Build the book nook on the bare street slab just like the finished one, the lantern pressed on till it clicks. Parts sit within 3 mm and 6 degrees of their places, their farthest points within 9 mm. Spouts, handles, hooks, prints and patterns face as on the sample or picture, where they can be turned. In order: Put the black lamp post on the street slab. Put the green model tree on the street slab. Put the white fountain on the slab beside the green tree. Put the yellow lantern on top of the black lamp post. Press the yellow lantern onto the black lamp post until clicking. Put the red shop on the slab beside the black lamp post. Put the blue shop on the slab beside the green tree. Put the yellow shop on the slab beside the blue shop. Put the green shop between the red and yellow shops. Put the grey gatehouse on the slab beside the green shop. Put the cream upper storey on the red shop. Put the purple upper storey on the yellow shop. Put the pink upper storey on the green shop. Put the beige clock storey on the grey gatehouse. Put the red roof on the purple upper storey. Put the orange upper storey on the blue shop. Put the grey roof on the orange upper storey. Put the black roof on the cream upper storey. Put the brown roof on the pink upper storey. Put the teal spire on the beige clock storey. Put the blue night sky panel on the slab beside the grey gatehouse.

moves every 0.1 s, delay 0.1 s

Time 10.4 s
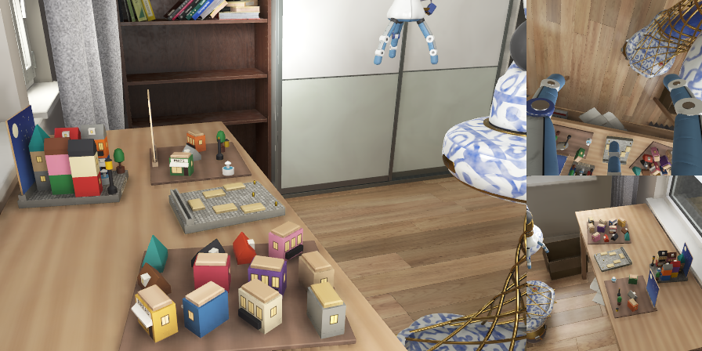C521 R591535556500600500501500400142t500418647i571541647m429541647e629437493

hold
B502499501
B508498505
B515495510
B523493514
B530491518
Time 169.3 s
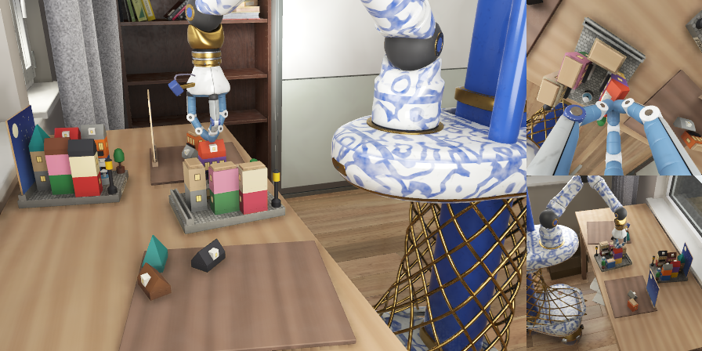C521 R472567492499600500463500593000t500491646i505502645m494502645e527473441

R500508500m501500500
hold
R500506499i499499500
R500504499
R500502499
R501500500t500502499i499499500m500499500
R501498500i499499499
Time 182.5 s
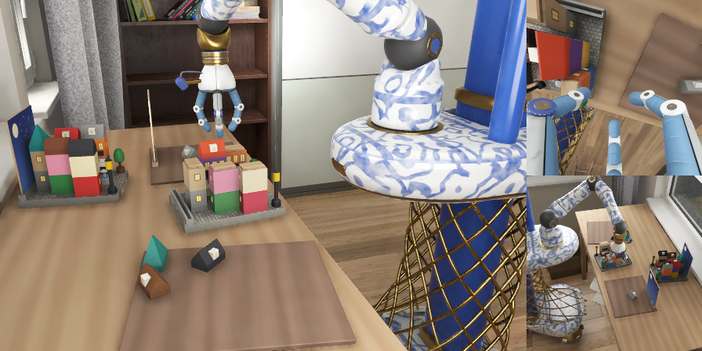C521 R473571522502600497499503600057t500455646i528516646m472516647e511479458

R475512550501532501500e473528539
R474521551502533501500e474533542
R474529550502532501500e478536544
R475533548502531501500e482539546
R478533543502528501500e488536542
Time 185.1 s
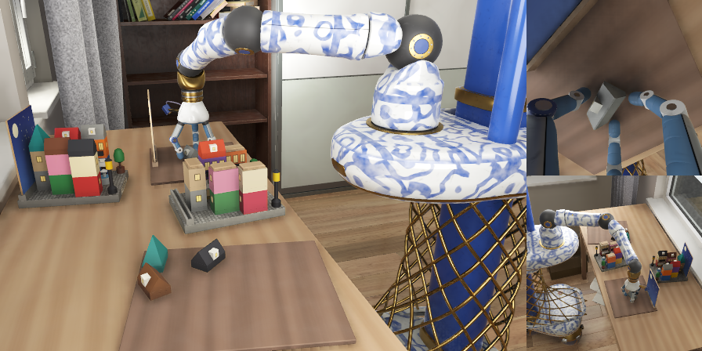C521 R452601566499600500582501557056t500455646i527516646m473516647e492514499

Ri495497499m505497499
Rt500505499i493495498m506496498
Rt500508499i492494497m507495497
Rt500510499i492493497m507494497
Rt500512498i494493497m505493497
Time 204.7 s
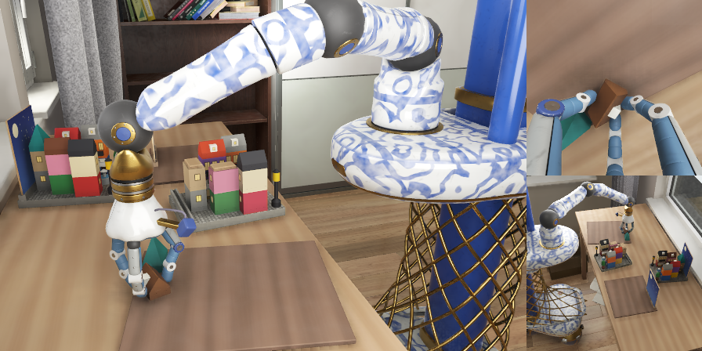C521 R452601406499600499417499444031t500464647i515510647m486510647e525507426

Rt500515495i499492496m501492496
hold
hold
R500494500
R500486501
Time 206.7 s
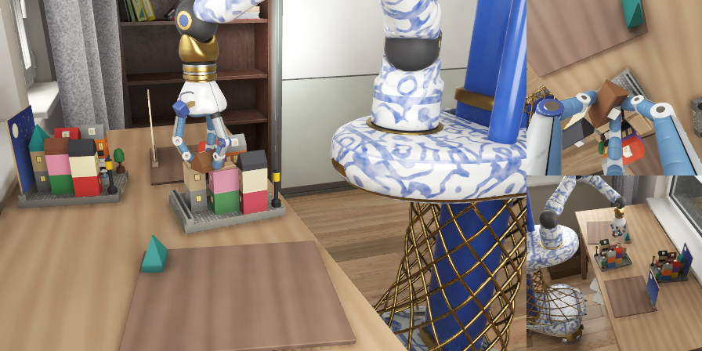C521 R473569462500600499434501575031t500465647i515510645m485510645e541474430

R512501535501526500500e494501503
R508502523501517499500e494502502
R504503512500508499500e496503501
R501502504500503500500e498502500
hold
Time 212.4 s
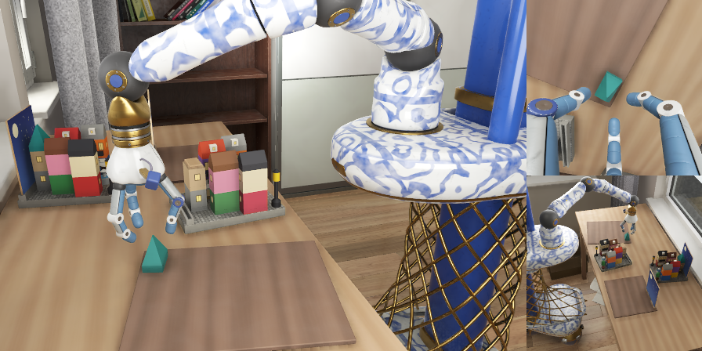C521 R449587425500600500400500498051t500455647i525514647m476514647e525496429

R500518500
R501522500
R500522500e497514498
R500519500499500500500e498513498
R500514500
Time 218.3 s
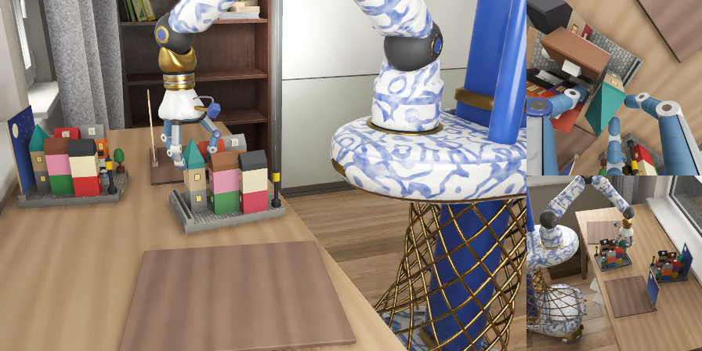C521 R460576476502600498407501463053t500447646i522513645m478513644e523473447

Rt500509500i502501502m498501502
Rt500506500
Rt500503500
hold
hold
R500494500i500499500
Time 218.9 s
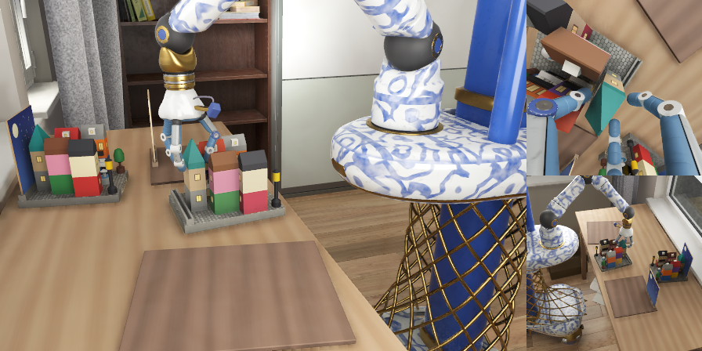C521 R460576476501600498407501463052t500456646i525515647m475515646e523472447

R501486500
R503473500500498500500
R506462499501495500500e517482501
R515464497501488500500e524478501
R525473495501481500500e529474505
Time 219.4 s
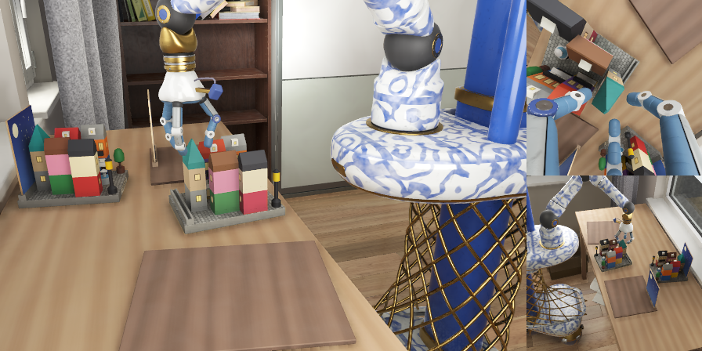C521 R462565476501600498408500460051t500456646i525514647m475515646e528467448

R532486495500476500500e530474507
R534499495500474500500
R528512496501479500500
R519520497501485500500
R510518498500492500500
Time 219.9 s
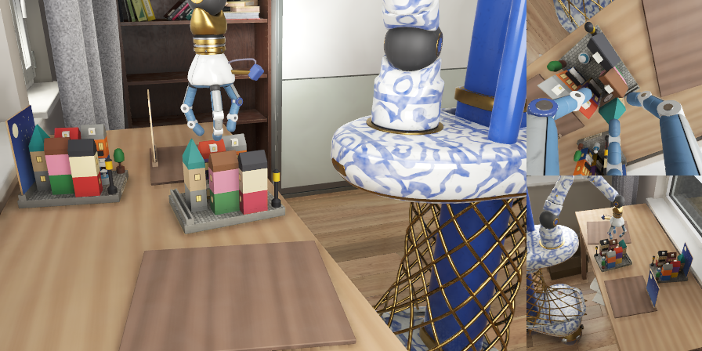C521 R477560473500600499432500427051t500456646i525514647m475515646e542455451

R504512500
R501506500
R500502500
hold
hold
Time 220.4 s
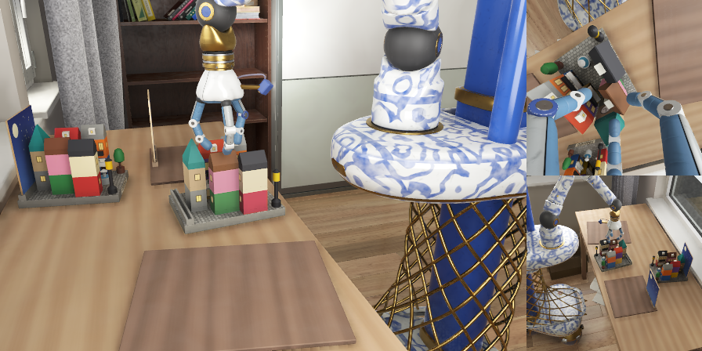C521 R480566473500600500437500422051t500456646i525514647m475515646e541455451

Rt500518501i491495502m508495502
Rt500511505
Rt500512504i491495502m508495502
Rt500516500i488494498m510494499
Rt500521497i489494498m511493498
Rt500518496m509495498
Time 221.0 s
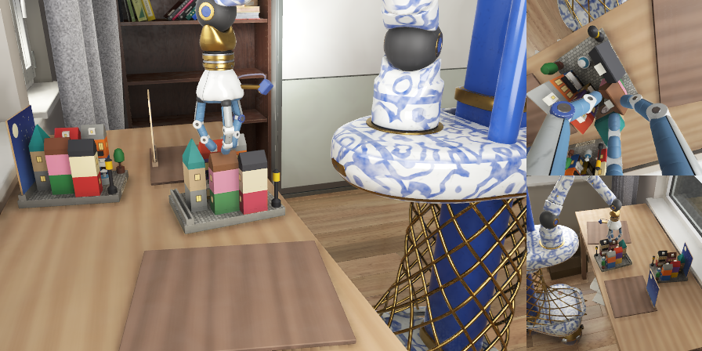C521 R480566473500600500437500422024t500474651i515508649m484509649e541455451

hold
Ri499499499
hold
hold
R500502500500499500500t500503500i498499500m503499500
R500504500t500509496i489494494m511494494
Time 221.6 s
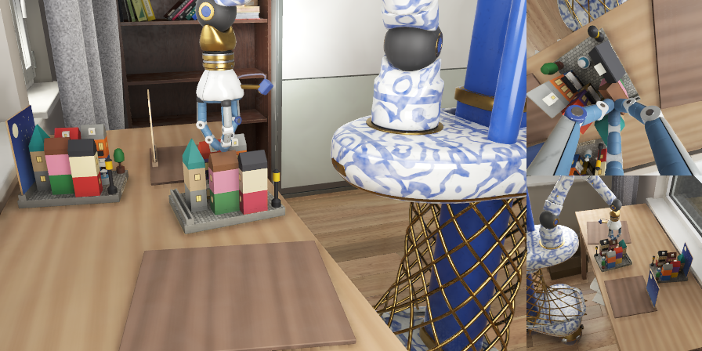C521 R480566473500600500437500422001t500491647i507504647m492504647e541455451

R500504500t500519488i476486482m523486482
R500504500t500515491i481489487m518489487
R500504500t500507496i490494494m510495494
R500505501t500505498i493496496m508496496
R500506501
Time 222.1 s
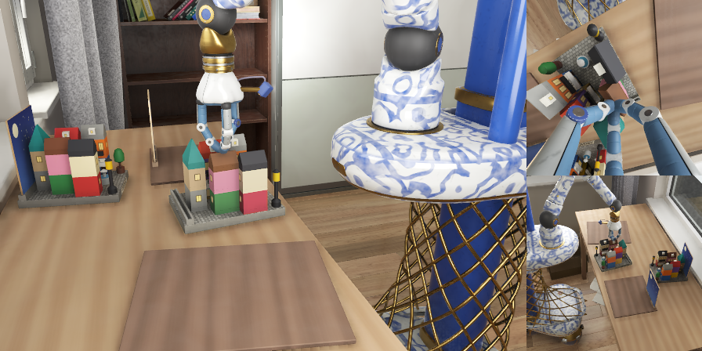C521 R479567473500600499438500422000t500493646i506503646m493503646e540455451

R500507501
hold
R500507500
Rm508497496
hold
R500505499
R500503499
R500501499
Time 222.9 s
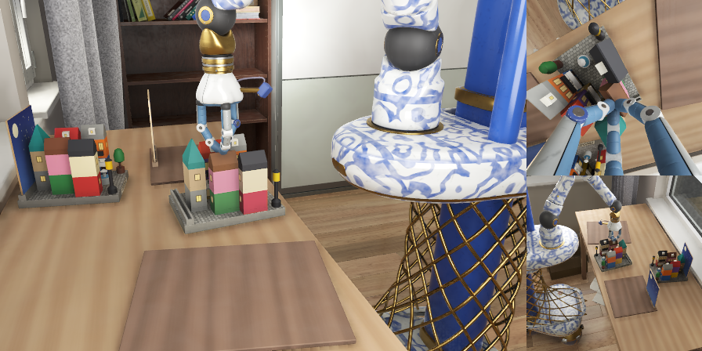C521 R479568473500600499438500422000t500493647i508504647m493502646e540456451

R500499500
R500497500
R500495500e504500497
Rt500507496i491494495m509495495e503500497
Ri490494494m510495494
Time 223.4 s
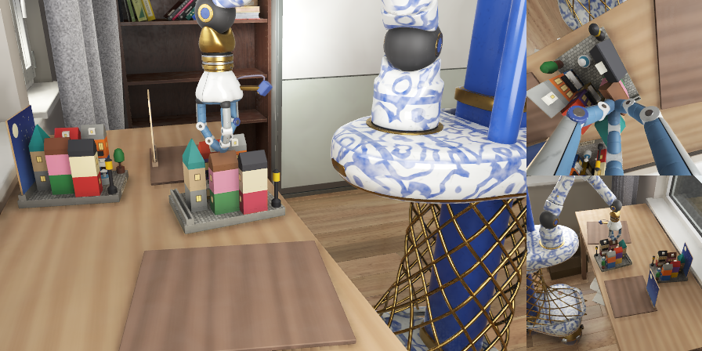C521 R479567473500600500438500422000t500493647i506504647m494503647e541455451

Rt500508496i489493494m511494494
Rt500509495i488493493m512494493
Rt500495499i503501499m497502499
Rt500486500i509505500m492505500
Ri509505500m492505500
Ri510506501m491506501
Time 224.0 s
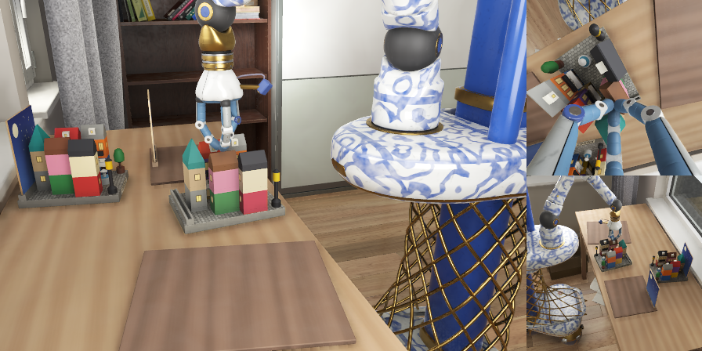C521 R479566473500600500438500422005t500488646i508505646m491505646e541455451

hold
Ri504502500
Rm498501500
hold
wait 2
R500496500
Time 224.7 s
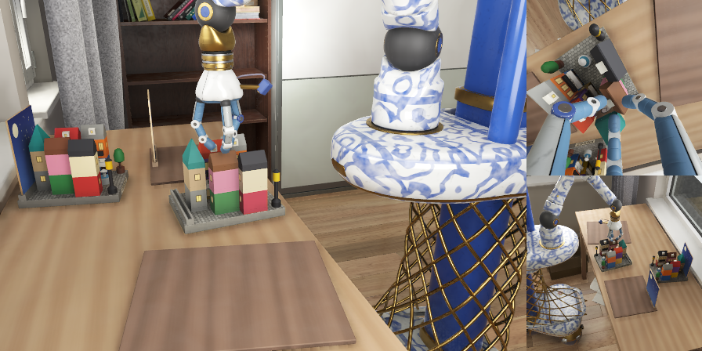C521 R479566473500600500438500422025t500479647i518511646m482510647e541455451

R500491500
R500480500
R500470500
R500464500
R501466500e516490506
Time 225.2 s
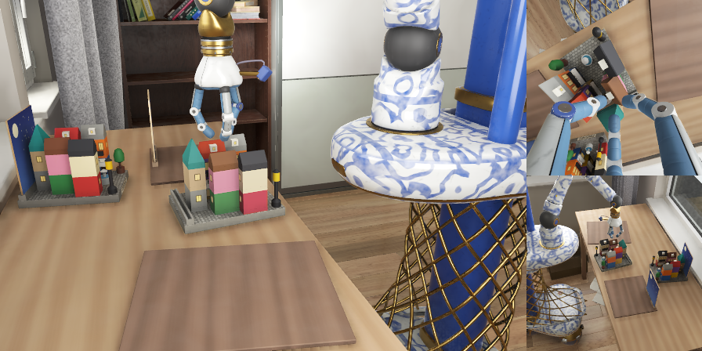C521 R479558473500600499438500422025t500479647i518511646m482510647e545452453

R500476500
R500488500
R500495500
hold
R500500500
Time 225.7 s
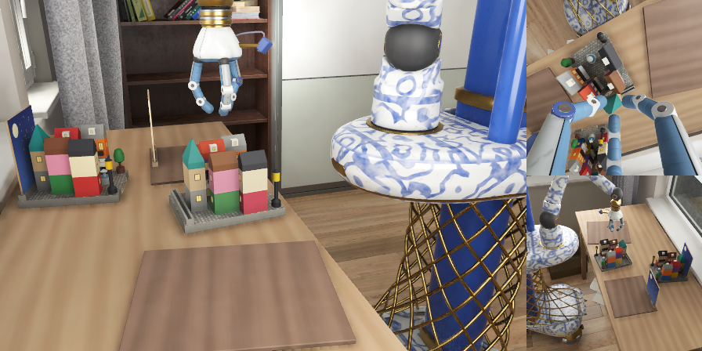C521 R479547473500600499438500422025t500479647i518511646m482510647e550449456

hold
B500499500
B500492500
B501479500
B501466500
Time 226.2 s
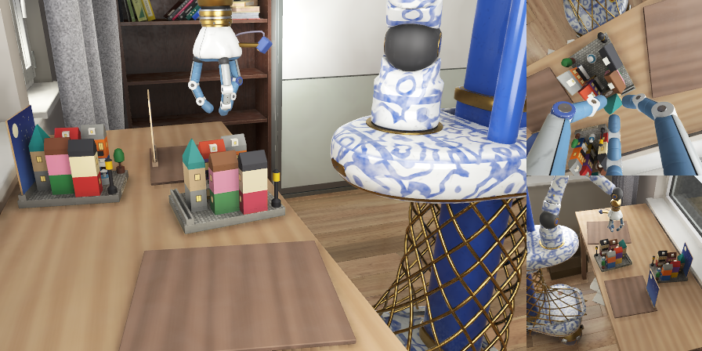C521 R479547474500600500438500422025t500479647i518511646m482510647e550449457

R499500503500500500500 B501457500
B501454500
B502457500
B501465500
B501477500
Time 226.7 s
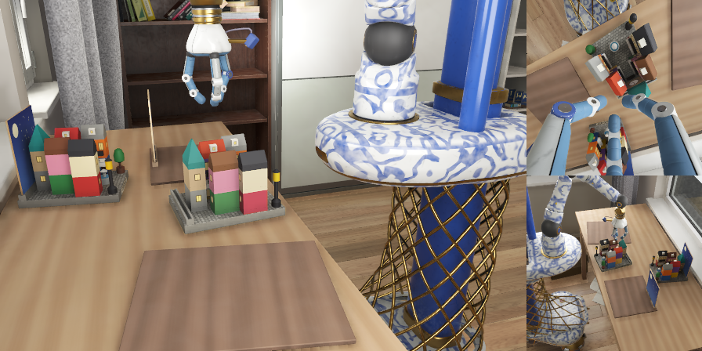C521 R472547495500600500438500422025t500479647i518511646m482510647e543449477

hold
hold
hold
hold
hold
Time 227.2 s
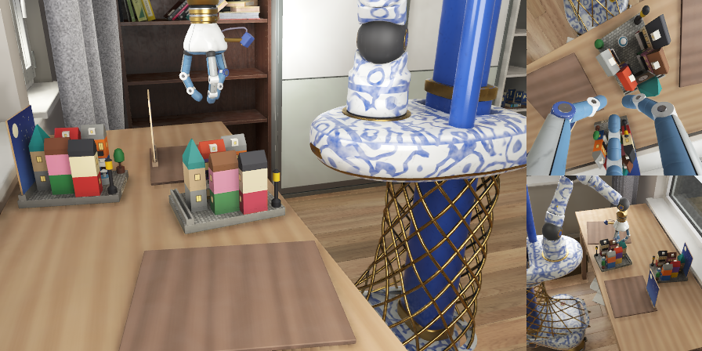C521 R470547500500600500438500422025t500479647i518511646m482510647e541449483

hold
R498500503500501500500
R495500507500502500500
R487500517500505500500
R479500528500508500500
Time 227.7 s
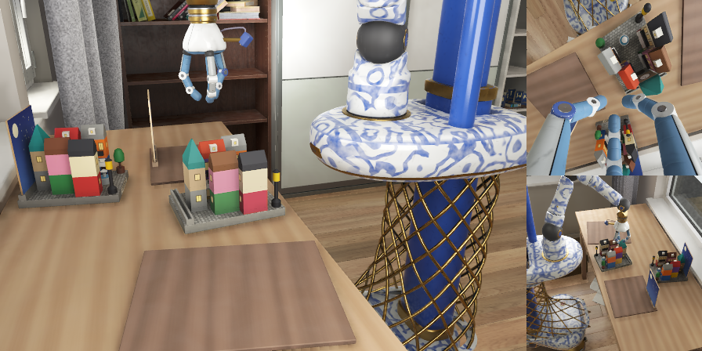C521 R469547502500600500437500423025t500479647i518511646m482510647e540449483

R472500537500510500500
R467500544500512500500e462518507
R465500546500513501500e459521510
R465500547500513501500e459521515
R466499547500513501500e461522520
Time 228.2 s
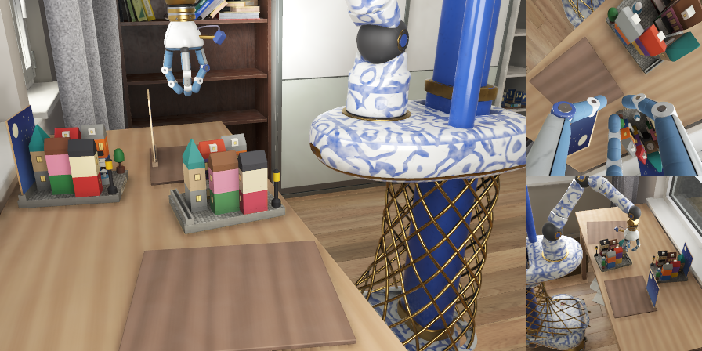C521 R454547522501600500423500437025t500479647i518511647m482510647e522457486

R465500546500513501500
R464500546500514501500
R465500546501514501500
R466503546501513501500
R466507545500512502500e471534541
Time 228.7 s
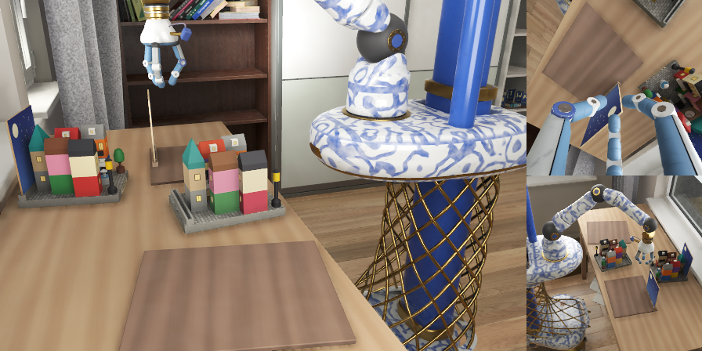C521 R437547545501600499410501456025t500479647i518511647m482510647e501471502

R469514540500511502500
R475520532500509501500
R484517520500506501500
R492512510500503502500
R496505503
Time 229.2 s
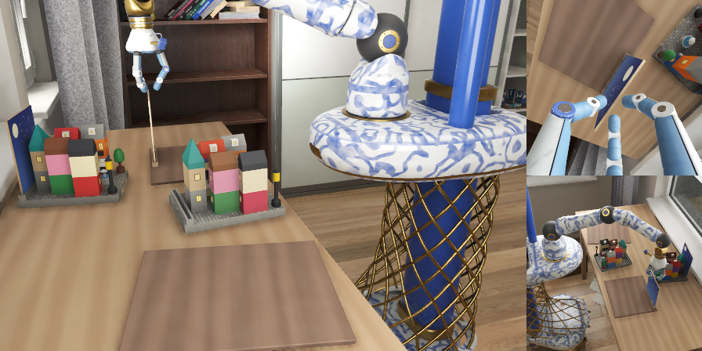C521 R422554566501600500403501474025t500479647i518511647m482510647e489489522

R499501501501501501500
hold
R500499499500500500500
hold
hold
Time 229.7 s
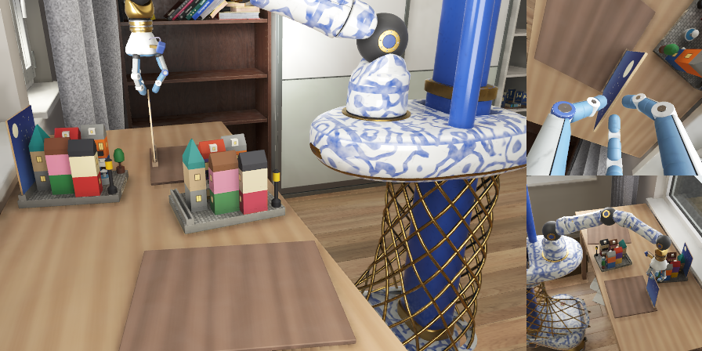C521 R421556568500600500403500477025t500479647i518511647m482510647e489489523

R501504498
R501509495
R501513495
R501515497
R500512499
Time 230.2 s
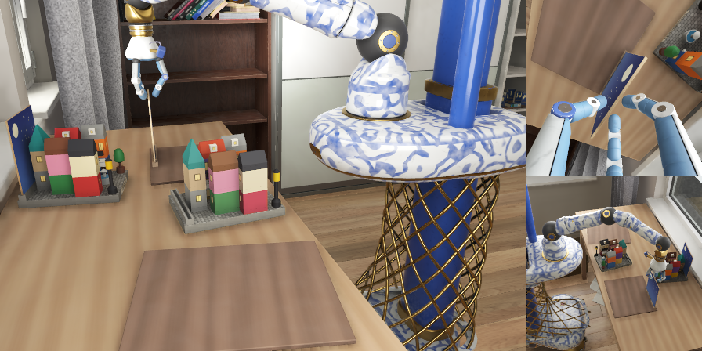C521 R421560567500600500403500477025t500479647i518511647m482510647e489490521

R500509500
hold
hold
hold
Rt500505500i496498500m504498500
hold
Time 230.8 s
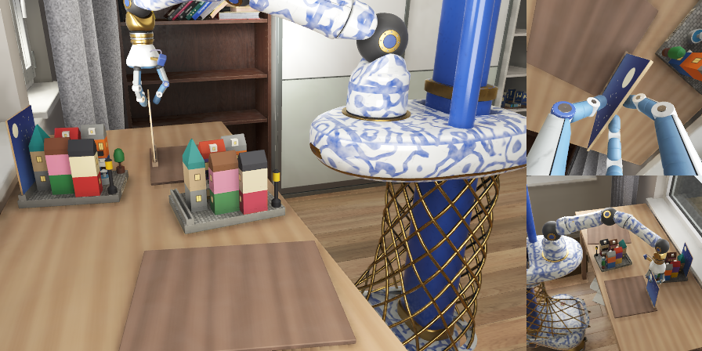C521 R421564566500600500403500476025t500479647i518511647m482510647e488491520

Rt500505500i496498500m504497500
Rt500505500i496497500m505497500
Rt500505500i496497500
Rt500505500i496497500m505497500
Rt500505500i495498500m505497500
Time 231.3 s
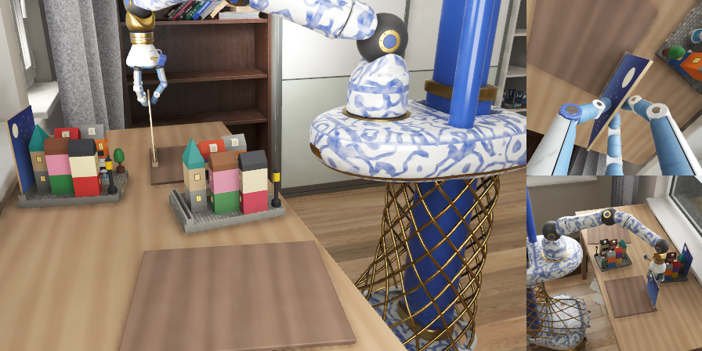C521 R421564566500600500403500476011t500487647i513507647m488507647e488491520

Rt500500499i495497500m501499500
R500498500t500499499i495497499
R500496500i494496499
R500493500t500508497i492495495m509495495
R500490500t500520489i480487484m523486483
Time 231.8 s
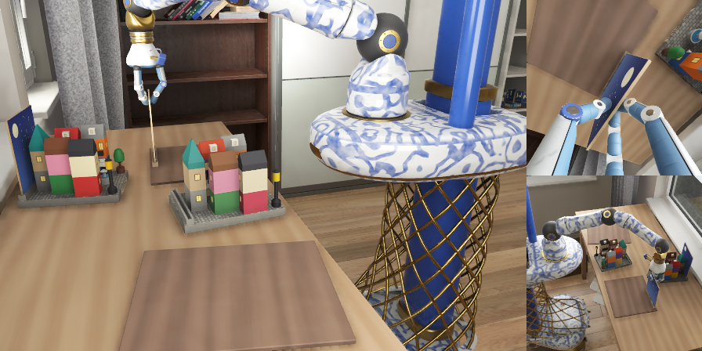C521 R421563566500600500403500476006t500487647i507505647m490506647e488491521

R500489500t500530480i470481470m533481470
R500489500t500531478i468480466m534480466
R500491500i468480466
R500493500t500529479
R500495500
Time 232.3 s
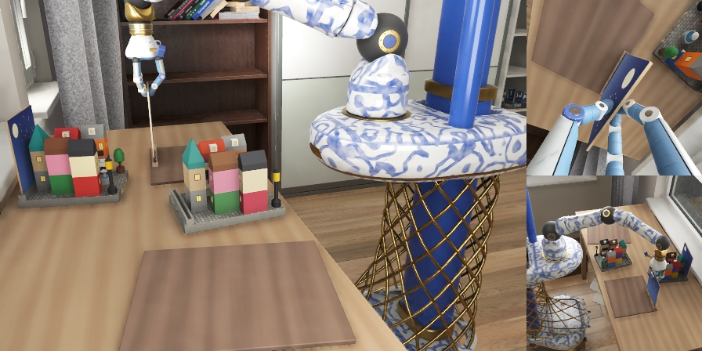C521 R421558566500600500403500477000t500491646i504504645m495504645e489489521

R500497500
hold
R500499500
hold
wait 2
R502496497
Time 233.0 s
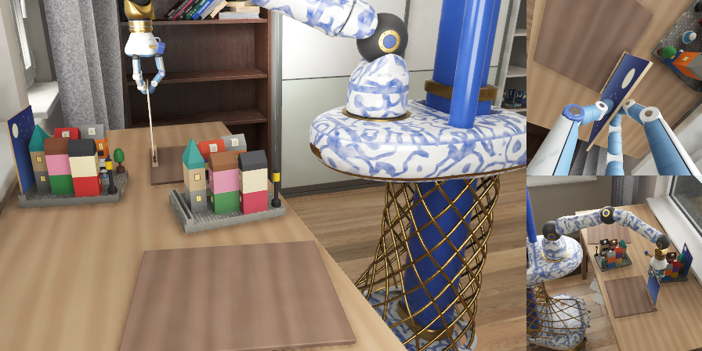C521 R421556566500600500403500477000t500491646i504504645m495504645e489488522

R504492491
R508493479500499500500e506488476
R513497466e509485462
R517499453500498500500
R520499447501497500500
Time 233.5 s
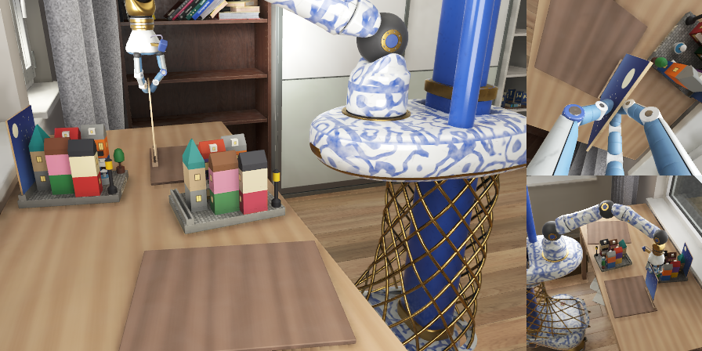C521 R424554557499600500403499476000t500491646i504504645m495504645e492483511

R521499445
R522500444500498499500
R521500445500497499500e525486464
R521499444500497499500e526489465
R521499445500498499500e527490469
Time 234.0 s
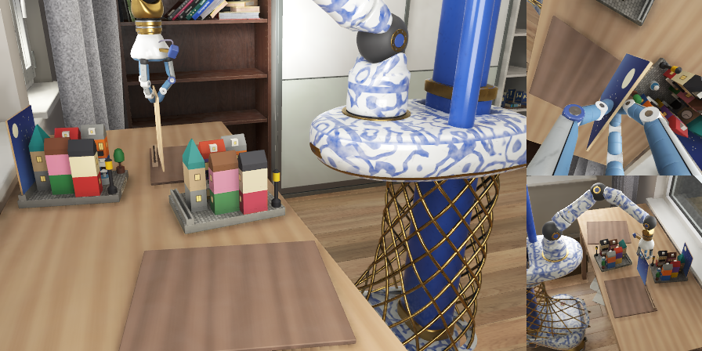C521 R434554531499600500404499472000t500491646i504504645m495504645e505472488

R521499445499498499500e528491472
R521499445499497499500e528492474
R521500445500497499500e528494476
R521500445500497499500e528495478
R521500446e527497480
